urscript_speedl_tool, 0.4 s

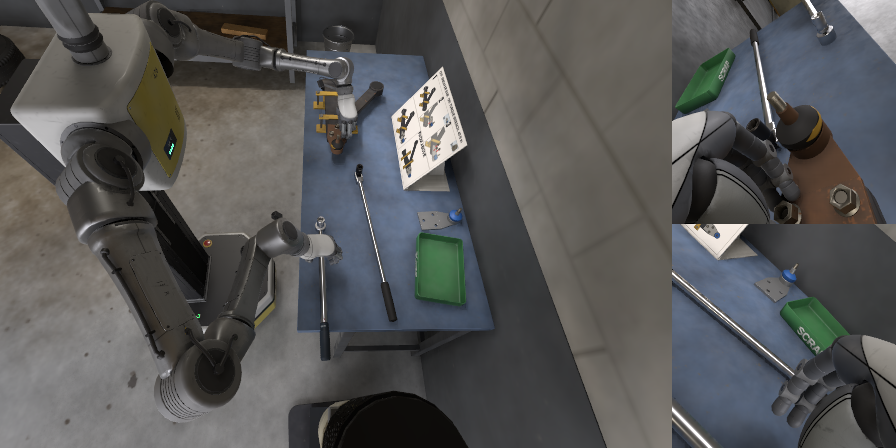R 11 879 390, 0 100 0, 97 0 25, 43, tips 14 21 134, 25 81 135, 7 80 136, -11 81 131. L 91 931 968, 0 100 1, -30 -1 95, 23, tips 15 -31 134, 25 -71 135, 7 -71 135, -11 -43 71. Base. Camera 1025, 6 87 50, 100 -7 0

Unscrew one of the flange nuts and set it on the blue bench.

speedl(in_tool([-0.001, 0.001, 0.001, 0.00, 0.00, 0.00]), a=5) # right
rq_move(149) # right
set_thumb([0.000, 0.000, 0.000]) # right
set_index([0.000, 0.000, 0.000]) # right
set_middle([0.000, 0.000, 0.000]) # right
set_ring([0.000, 0.000, 0.000]) # right
speedl(in_tool([-0.002, -0.003, -0.002, 0.01, -0.01, 1.58]), a=5) # left
rq_move(197) # left
set_thumb([0.000, 0.000, 0.000]) # left
set_index([0.000, 0.000, 0.000]) # left
set_middle([0.000, 0.000, 0.000]) # left
set_ring([0.000, 0.000, 0.000]) # left
set_base([0.000, 0.000, 0.000])
